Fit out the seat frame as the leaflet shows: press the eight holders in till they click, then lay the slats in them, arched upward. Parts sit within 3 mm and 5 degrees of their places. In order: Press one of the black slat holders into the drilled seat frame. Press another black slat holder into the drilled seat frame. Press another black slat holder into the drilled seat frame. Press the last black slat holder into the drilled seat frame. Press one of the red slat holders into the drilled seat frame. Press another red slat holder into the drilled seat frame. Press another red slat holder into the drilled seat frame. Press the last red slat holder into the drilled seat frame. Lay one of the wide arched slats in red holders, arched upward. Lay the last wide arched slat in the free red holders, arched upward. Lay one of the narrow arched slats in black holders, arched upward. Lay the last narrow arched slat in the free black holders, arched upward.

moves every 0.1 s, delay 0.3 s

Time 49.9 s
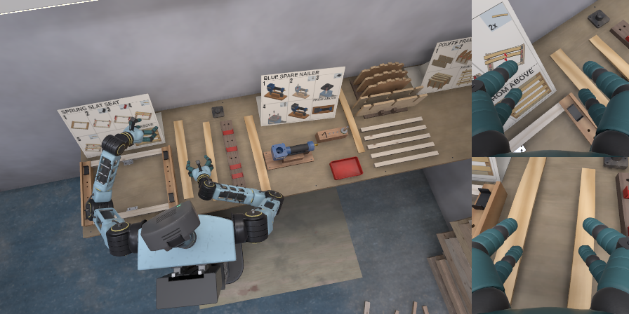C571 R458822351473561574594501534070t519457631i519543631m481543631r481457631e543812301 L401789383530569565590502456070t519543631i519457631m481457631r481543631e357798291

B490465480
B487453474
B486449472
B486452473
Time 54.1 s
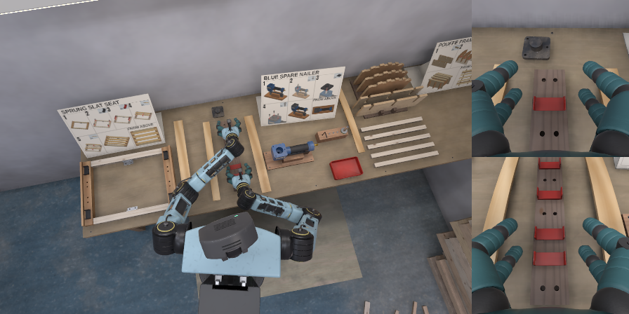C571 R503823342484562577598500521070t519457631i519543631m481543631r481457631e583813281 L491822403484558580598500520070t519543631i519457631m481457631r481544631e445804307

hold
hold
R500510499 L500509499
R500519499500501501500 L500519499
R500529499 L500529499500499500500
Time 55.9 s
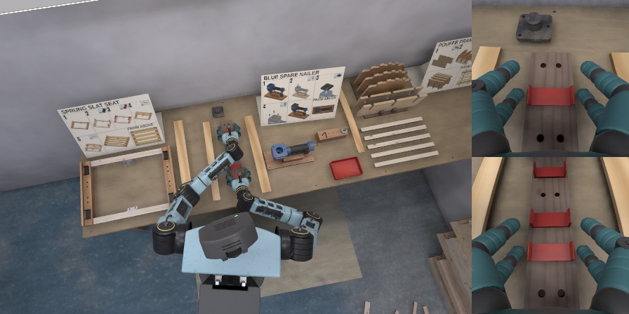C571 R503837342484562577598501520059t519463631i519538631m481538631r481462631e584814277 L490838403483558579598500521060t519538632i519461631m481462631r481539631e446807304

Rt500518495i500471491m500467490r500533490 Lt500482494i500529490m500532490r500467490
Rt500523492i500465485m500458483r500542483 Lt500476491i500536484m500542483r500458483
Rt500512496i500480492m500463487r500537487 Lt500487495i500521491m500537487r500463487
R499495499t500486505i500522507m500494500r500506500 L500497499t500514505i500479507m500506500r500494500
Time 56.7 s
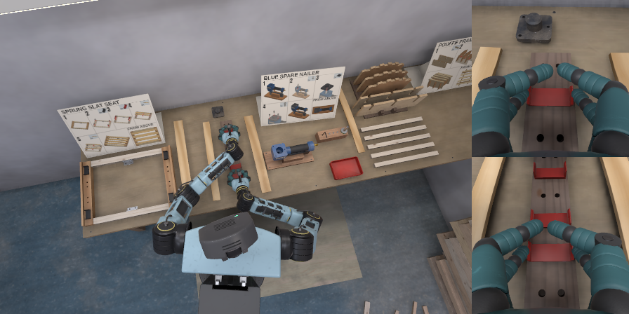C571 R503836342484562577598501520015t519480629i519512627m481534631r481466631e584814277 L490837403483558579598500521015t519520628i519488626m481466631r481535631e446807304

R500480501500483499500m500487499r500513499e521483512 L488473493500509500500m500512498r500487498
R500487501500480500500m500486498r500514498e526480510 L481476489500513500500m500513498r500486498
R500492502500479500500m500485498r500515497e528478508 L477481487500515500500m500515498r500485498
R500495501500478500500m500484497r500516497e528477506 L476484486500516500500m500516497r500484497
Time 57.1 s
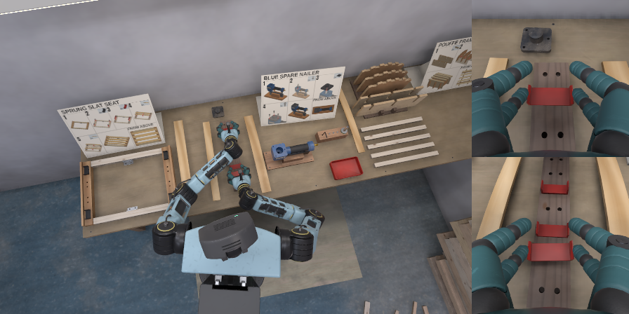C571 R503827342477562575596501529040t519472631i519528631m481535632r481466632e586813279 L489828402486559580598500518040t519529631i519473631m481466632r481535632e443806306

R500496501500478500500m500483497r500517497e526476506 L476487486500517500500m500517497r500483497
R500497501500478500500m500482496r500517496e524475506 L477488486501517500500m500518497r500482497
R500497502500478501500m500481496r500518496 L477489486500516500500m500519496r500481496
R501498502500478501500m500480496r500519496 L477490487500516500500m500520496r500480496
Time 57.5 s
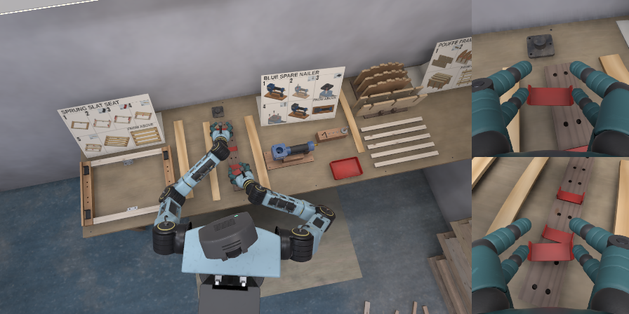C571 R502824343459562567585500553040t519472631i519528631m481534632r481466632e595806282 L482821398501559581600500499040t519529631i519472631m481466632r481534632e430808303

R501498501500478501500m500479495r500521495 L477491487500517500500r500479495
R501498501500478500500m500478495 L476491487500517500500m500521495r500478495
R501498502500478500500m500477495r500522495 L476491486500517500500m500522495r500477495
R500499502500478500500m500477494r500523494 L476491486500517500500m500524494r500476494e460478488
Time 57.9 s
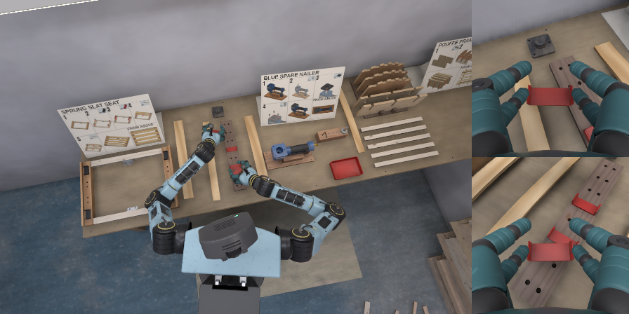C571 R502822343442562553568500573040t519472631i519528631m481534632r481466632e603797283 L474817393517558579598500479040t519529631i519472631m481466632r481534632e415807298

R501499502499479500500m500476494r500524494 L477491486500517500500e461475488
R501499502499479501500m500475493r500525493 L478492487500516500500m500525493r500475493
R501499502500479501500m500474493r500526493 L479492488500515500500m500526493r500474493
R501499502500481500500m500473492r500527492 L482493490500513499500m500527492r500473492
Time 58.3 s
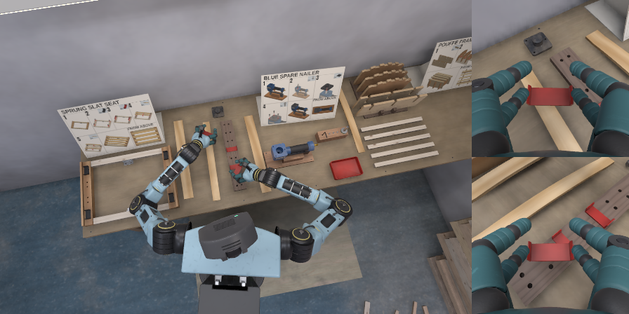C571 R502822343430562536546500589040t519472631i519528631m481534632r481466632e607789286 L466813389533558574591501459040t519529631i519472631m481466632r481534632e401802292

R500499501500484500500m500472492r500528492e496493511 L485494491500510499500m500528492r500472492
R500499500500489500500m500471492r500529492 L489496494500507499500m500529491r500471491
Rm500470491r500530491 L494499496500504500500m500530491r500470491
L498500498
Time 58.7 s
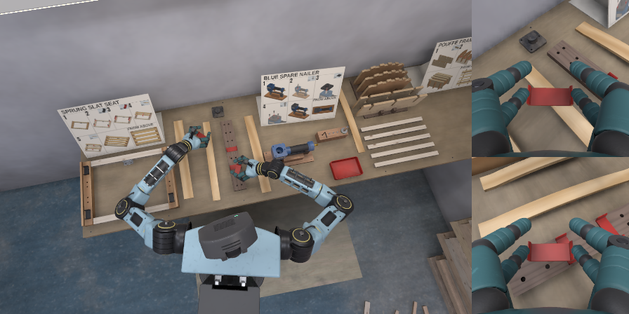C571 R502821344423562518523500597040t519472631i519528631m481534632r481466632e607785290 L460810384545558568583500444040t519529631i519472631m481466632r481534632e390794288

Rm500469490r500531490 Lm500531490r500469490
Rm500468490r500532490 Lm500532490r500468490
Rm500467489r500533489 Lm500533489r500467489
Rm500466489r500534489 Lm500534489
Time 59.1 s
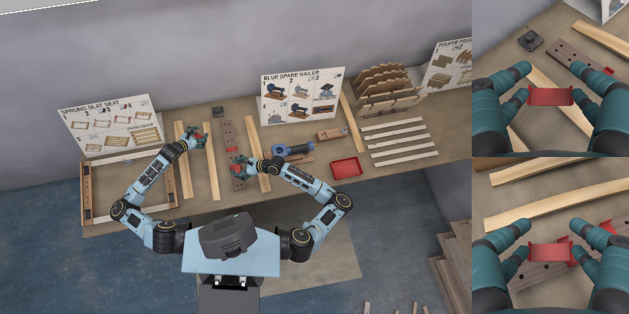C571 R502821344422562512516500599040t519472631i519528631m481534632r481466632e606784292 L457810383549558565580500440040t519529631i519472631m481466632r481534632e386791286

Rm500466488r500535488 Lm500534488r500466488
Rm500465488 L501500499m500535488r500465488
Rm500464487r500536487 Lm500536487r500464487
Rm500463487r500537487 Lm500537487
Rm500463486r500538486 Lm500538486r500463486
Rm500462486r500539486 Lr500462486
Rm500461485r500539485 Lm500539485r500462485
Rr500540485 Lr500461485
Rm500460485 Lm500540485 B499506503
Rm500460484r500541484 Lr500460485 B497516509
R497500499500500500500m500459484r500542484 Lm500541484r500460484 B495527515
Lm500542484r500459484 B494537520
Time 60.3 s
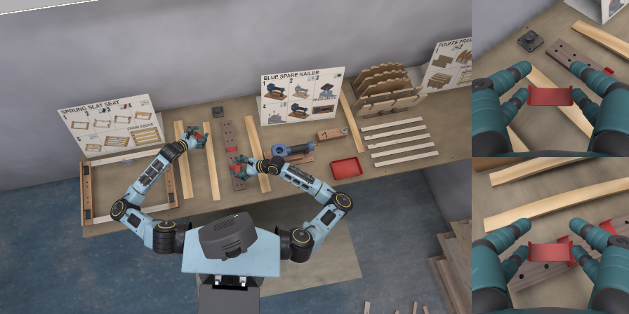C571 R502821344422562512516500599040t519472631i519528631m481533632r481466631e606784292 L457809383549558565580500440040t519529631i519472631m481466632r481533632e386791286

Rm500458484r500543483 B492546524
R498501499m500458483 Lm500543483r500458483 B491553528
Rm500457483 B490557531
Lr500457483 B489559532
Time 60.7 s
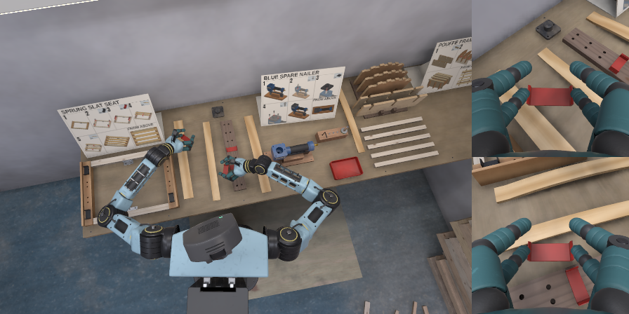C571 R483820342421561508511501599040t519472631i519528631m481533632r481467632e593784295 L437809379545558568583500444040t519529631i519472631m481467632r481533632e373790280

B488560532
B489558531
B490554529
B492548526
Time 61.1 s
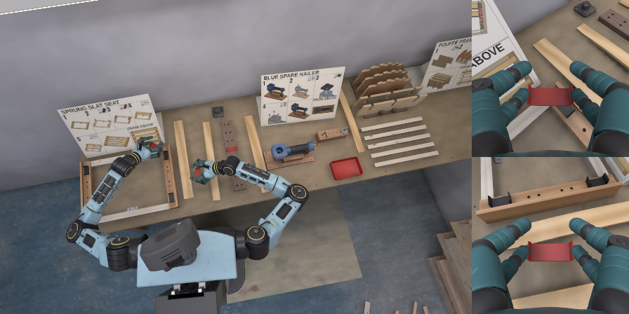C571 R448821337421561501501501600040t519472631i519528631m481533632r481467632e563784300 L398810369539558572588500452040t519529631i519472631m481467632r481533632e346791265

B493539521
B494529516
B496519511
B499509505
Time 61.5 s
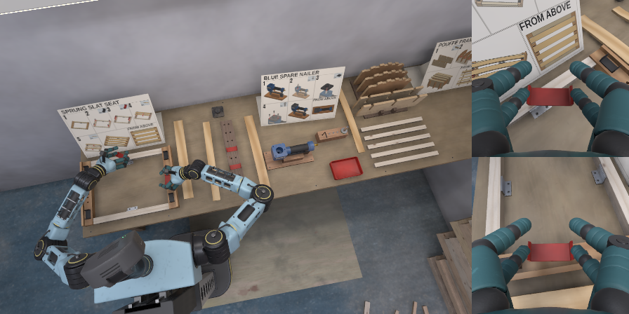C571 R414821329422562494493501600040t519472631i519528631m481533632r481467632e536783300 L362810357533558575592499460040t519529631i519472631m481467632r481533632e321792250

L501504501
hold
hold
hold
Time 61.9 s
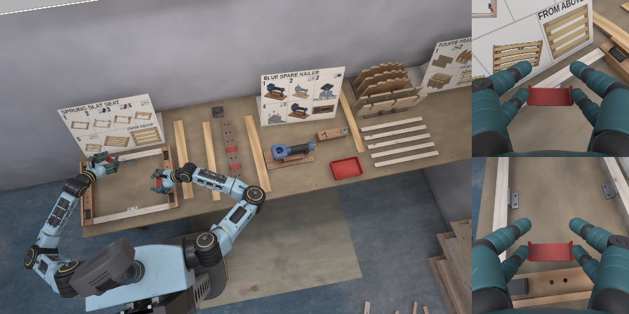C571 R406820325422562492490500600040t519472631i519528631m481533632r481467632e525783299 L353809352530558576593500463040t519529631i519472631m481467632r481533632e312792243

hold
L502502499
R503502501
hold
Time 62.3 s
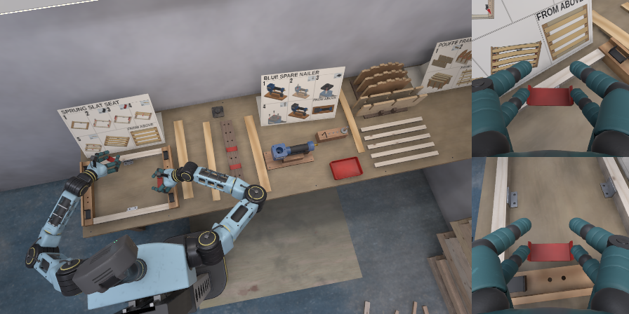C571 R407820325422562492491500600040t519472631i519528631m481533632r481467632e525783299 L354809352530558576593500463040t519529631i519472631m481467632r481533632e312792243

hold
hold
hold
L497502495500505500500
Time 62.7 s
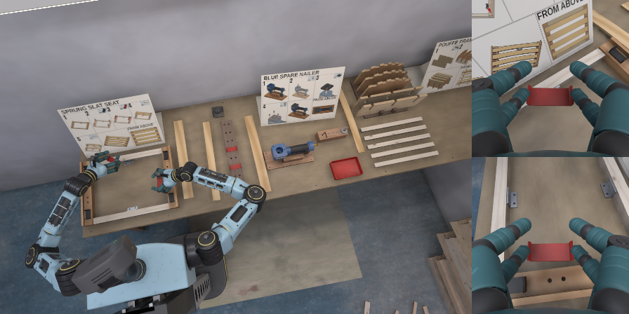C571 R407821325422562492490500600040t519472631i519528631m481533632r481467632e525783299 L354809352530558576593500463040t519529631i519472631m481467632r481533632e312792243

R503503501500499500500 L491505489500510500500
R504504501500498500500 L484507482500515500500
R503505501500497500500 L480509477500519500500
R503505502 L478510474500521501500
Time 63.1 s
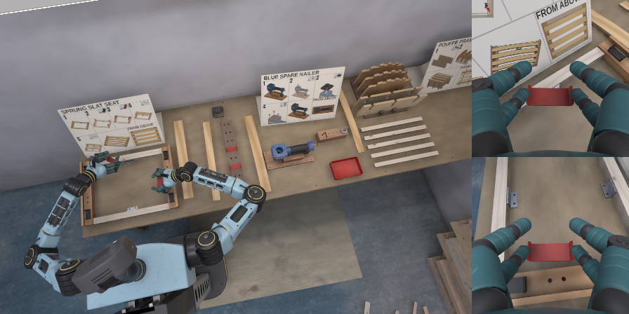C571 R407821325422562492490500600040t519472631i519528631m481533632r481467632e525783299 L353810351533558575592500460040t519529631i519472631m481467632r481533632e312792243

R504506502500497501500 L477510472500522501500
R504506502500497501500 L477511470500523500500
R504507502499497500500 L478511469500523500500
R504507503499497500500 L478511467500523500500
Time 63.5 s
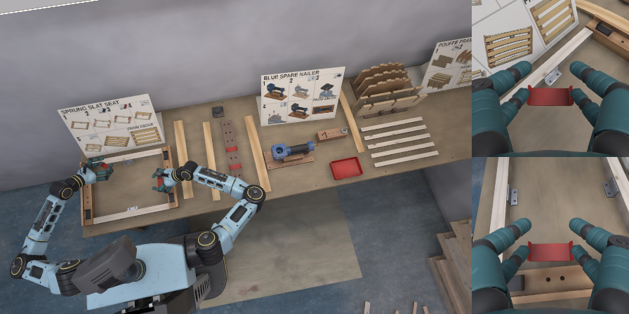C571 R407822326422562490488500599040t519472631i519528631m481533632r481467632e525784300 L345813343548558566580501441040t519529631i519472631m481467632r481533632e306785235

R504507502499497500500 L478512466499523500500
R504507502500497500500 L478512464499524500500
R503507502500497500500 L479513462500524500500
R503507502 L480515461500523500500
